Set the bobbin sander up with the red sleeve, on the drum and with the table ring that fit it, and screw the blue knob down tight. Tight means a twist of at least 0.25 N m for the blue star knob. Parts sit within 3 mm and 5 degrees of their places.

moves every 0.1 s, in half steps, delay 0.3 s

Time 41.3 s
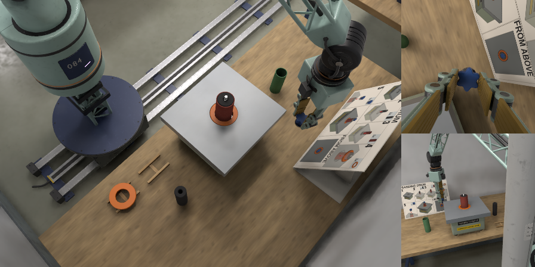C565 R581731371501600499546499411039e490574408

R436434506502434505500
R435440505502434505500
R430444505500434504500
R426450505500434504500
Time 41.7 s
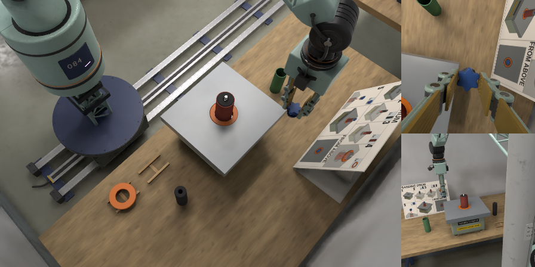C565 R571717372502600499579498439039e482563410

R421452505500432504500
R419456504502434505500
R419462506502434505500
R416468507500434504500
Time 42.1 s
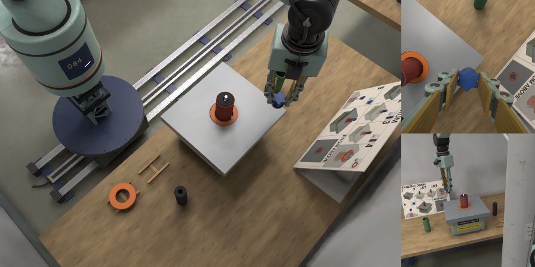C565 R554704373502600499600498491039e465547414

R412474505500434504500
R411484507500434504500
R417496505502438505500
R437510504502456505500
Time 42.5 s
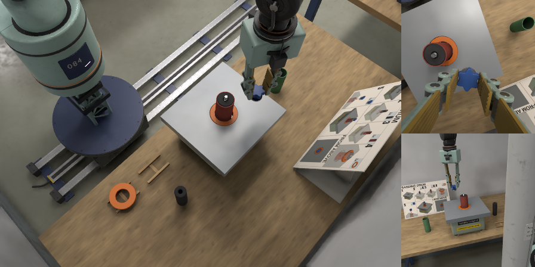C565 R539697374502600499594499534039e455538416

R462518501501474503500
R484516501
R495508502501498503500
R500500500
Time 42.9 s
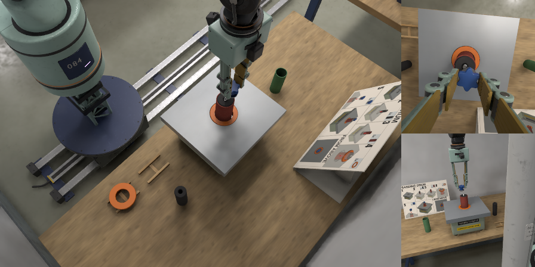C565 R522695376502600499571499570039e445531417

hold
hold
hold
R500508500
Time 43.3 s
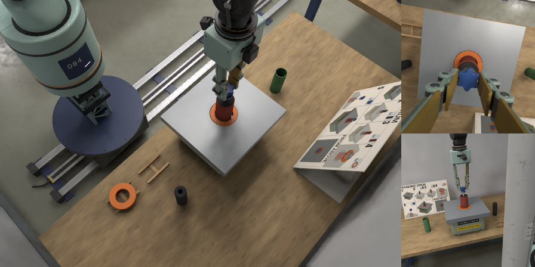C565 R520698376500600500568500573039e445532417

R500516500
R500520500
R500518500
R500514500
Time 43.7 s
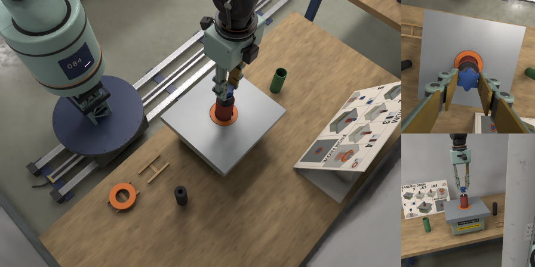C565 R520699376500600500568500573039e446532416

R500514500
R500508500
hold
hold
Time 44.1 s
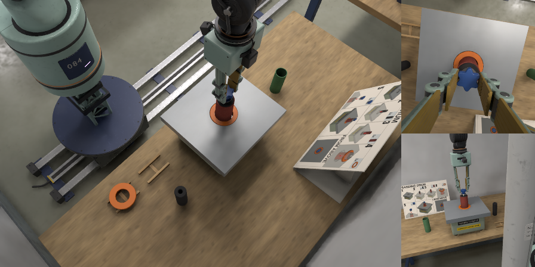C565 R520702376500600500568500573039e447533415

R498504499500518500500
R498504499500540500500
R498504499500562500500
R498504499500576500500
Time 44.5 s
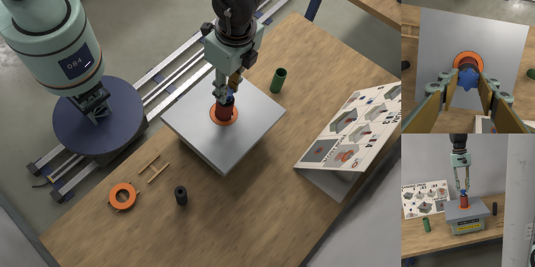C565 R520703376500600500569500573039e448534415

R498504499500584500500
R498504499500584500500
R498504499500584500500
R498504499500584500500
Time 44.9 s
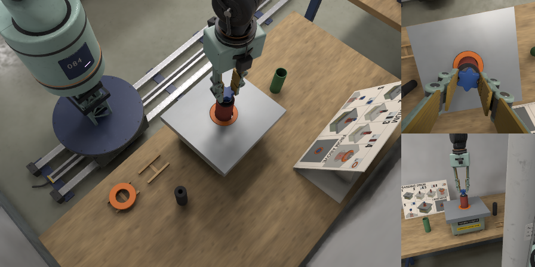C565 R520703376500600500592500540039e448534415

R498504499500584500500
R498504499500584500500
R498504499500584500500
R498504499500586500500
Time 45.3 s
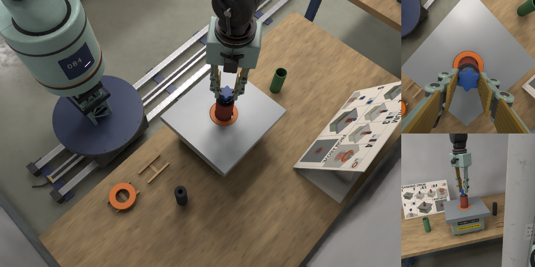C565 R520703376500600500598500479039e448534415

R498504499500586500500
R498504499500584500500
R497504501500584500500
R497504501500584500500
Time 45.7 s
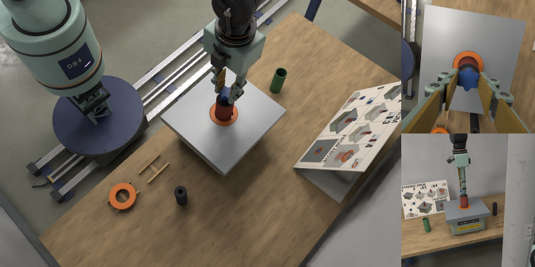C565 R520703376500600500567500426039e448534415

R497504501500584500500
R498504499500584500500
R498502499500584500500
R500502500500584500500
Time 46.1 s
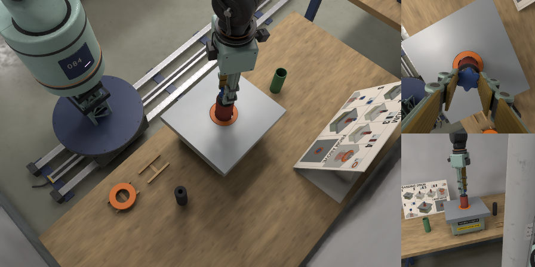C565 R520703376500600500512500401039e448534415

R499502502500584500500
R500502500500584500500
R500502500500584500500
R500502500500584500500
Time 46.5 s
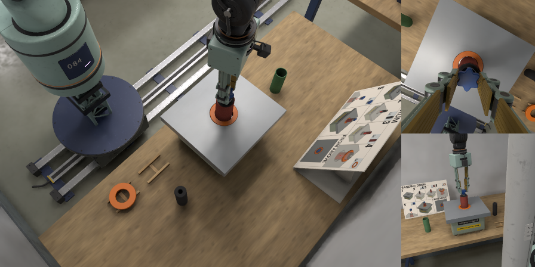C565 R520703376500600500452500412039e448534415

R500502500500584500500
R500502500500584500500
R500502500500584500500
R500502500500584500500
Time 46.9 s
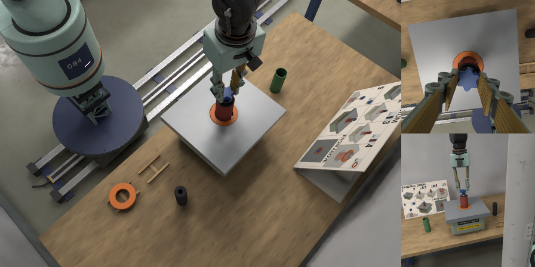C565 R520703376500600500410500457039e448534415

R500502500500584500500
R500502500500584500500
R500502500500582500500
R500502500500582500500
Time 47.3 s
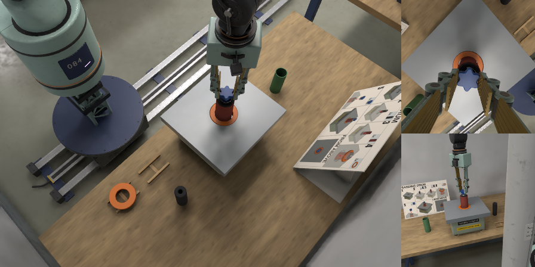C565 R520703376500600500402500517039e448534415

R500502500500584500500
R500502500500584500500
R500502500500584500500
R498502499500582500500
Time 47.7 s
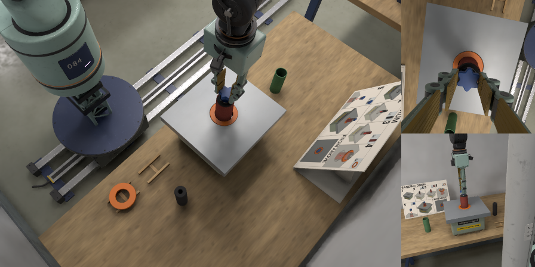C565 R520703376500600500430500571039e448534415

R498502499500582500500
R498502499500572500500
R500502500500556500515
R500502500500532500500
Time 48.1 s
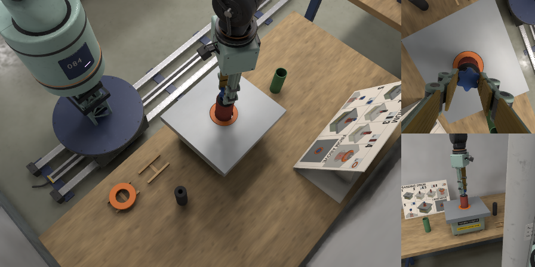C565 R520703376500600500485500599039e448534415

hold
hold
hold
R500500500500484500500
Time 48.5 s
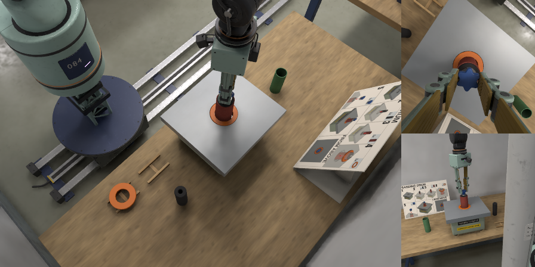C565 R520703376500600500527500596047e448534415

R500500500500464500500
R500500500500444500500
R500498500500428500500
R500500500500420500500
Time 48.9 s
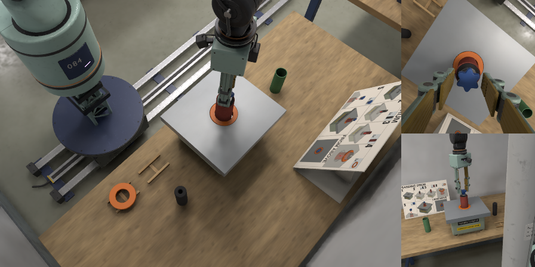C565 R520703376500600500523500597055e448534415

R500500500500418500500
R498500499500418500500
R498500499500420500500
R500500500500420500500
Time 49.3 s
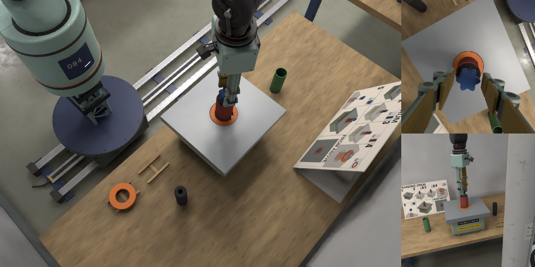C565 R520703376500600500474500596055e448534415

R500500500500420500500
R500500500500418500500
R500500500500418500500
R500500500500420500500
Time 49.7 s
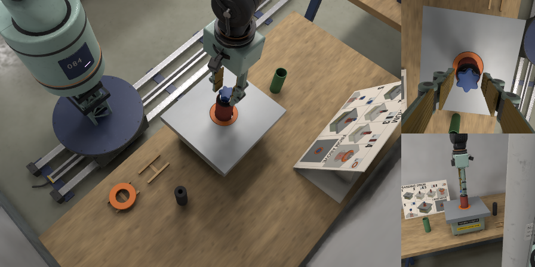C565 R520703376500600500419500558055e448534415

R500500500500420500500
R500500500500420500500
R500500500500418500500
R500500500500418500500
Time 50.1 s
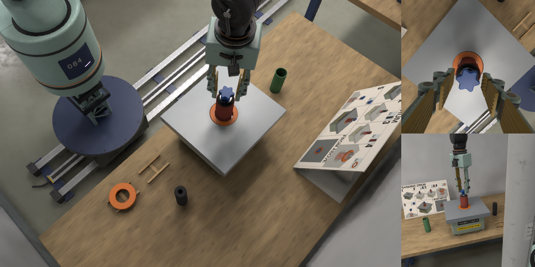C565 R520703376500600500400500509055e448534415

R500500500500420500500
R500502500500420500500
R500500500500418500500
R500500500498418499500
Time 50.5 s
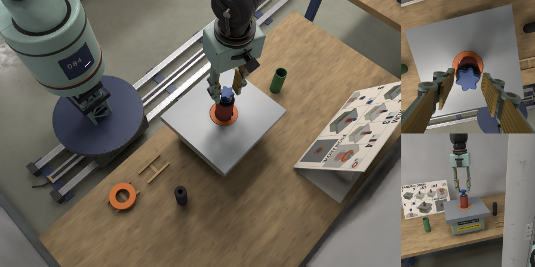C565 R520703376500600500417500444055e448534415

R500500500498420499500
R500500500500420500500
R500500500499420502500
R500500500499420502500
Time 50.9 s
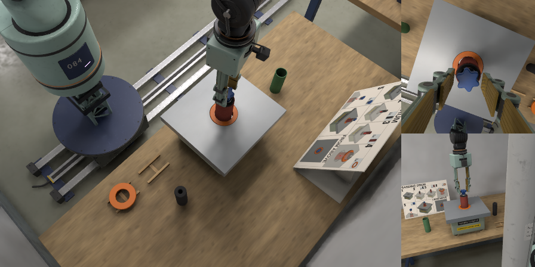C565 R520703376500600500464500407055e448534415

R500498500500418500500
R501500498500418500500
R500500500500420500500
R499500502500420500500
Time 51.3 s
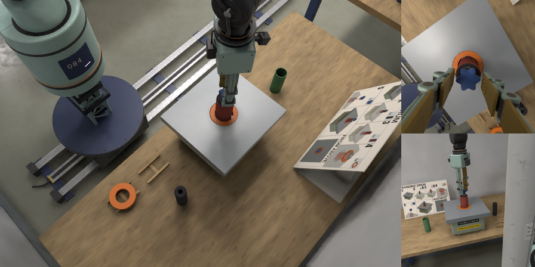C565 R520703376500600500523500403055e448534415

R500500500500418500500
R500500500500418500500
R500500500500420500500
R500500500500420500500
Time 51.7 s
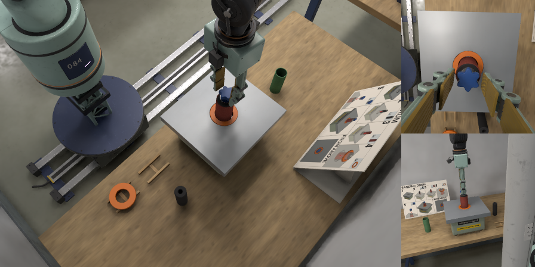C565 R520703376500600500569500428055e448534415

R500500500500420500500
R500500500500428500500
R500500500500442500476
R500500500500464500500
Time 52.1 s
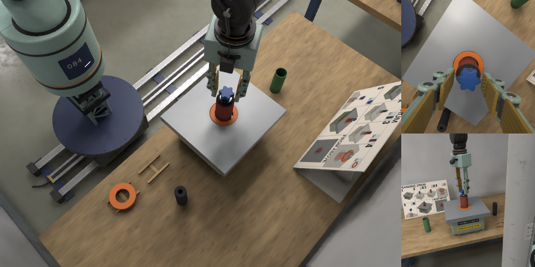C565 R520703376500600500598500481055e448534415

R500500500500484500500
R500500500
hold
hold
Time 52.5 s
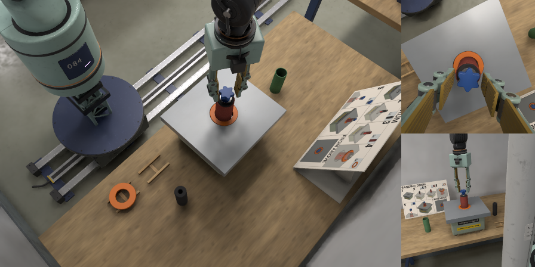C565 R520703376500600500597500524051e448534415

hold
hold
R498500499500520500500
R498500499500542500500
R498500499500562500500
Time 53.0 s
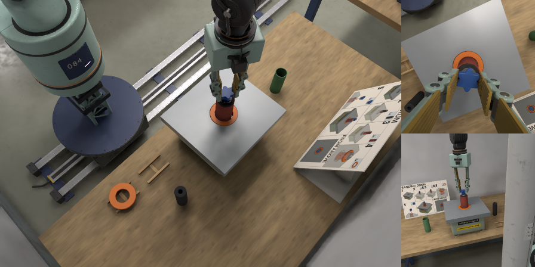C565 R520703376500600500597500525039e448534415

R500500500500576500500
R500500500500584500500
R498500499500584500500
R498500499500584500500
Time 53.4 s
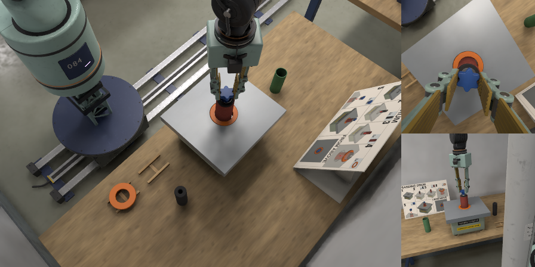C565 R520703376500600500600500499039e448534415

R498500499500584500500
R498500499500584500500
R498500499500582500500
R498500499500582500500
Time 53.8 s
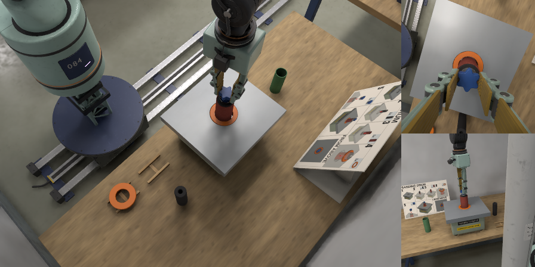C565 R520703376500600500580500441039e448534415

R498500499500584500500
R498500499500584500500
R498500499500584500500
R498500499500582500500
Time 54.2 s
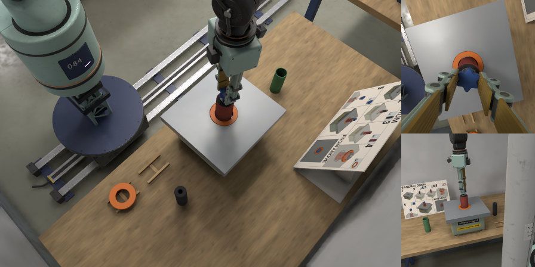C565 R520703376500600500531500405039e448534415

R498500499500582500500
R498500499500584500500
R498500499500584500500
R498500499500584500500
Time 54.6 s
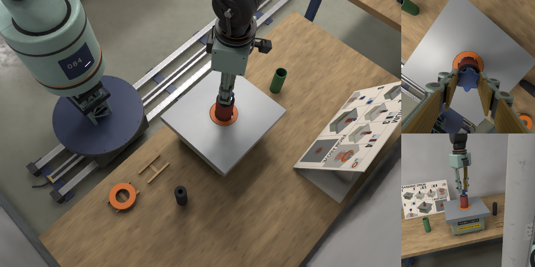C565 R520703376500600500470500405039e448534415

R498500499500584500500
R498500499500584500500
R498500499500582500500
R498500499500582500500
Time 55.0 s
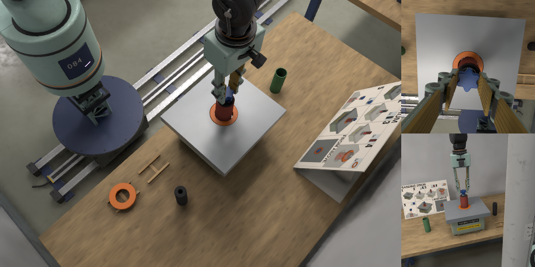C565 R520703376500600500415500447039e448534415

R498500499500582500500
R498500499500584500500
R498500499500584500500
R498500499500584500500
